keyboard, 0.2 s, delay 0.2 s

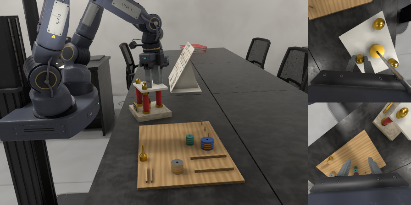R -18 262 1052, 0 100 0, 47 0 88, 54. L 0 321 1328, 1 100 -1, -96 1 28, 24. Base. Camera 483, -2 31 95, 100 6 0

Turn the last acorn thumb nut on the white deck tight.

L> f2 w1 e22 x24
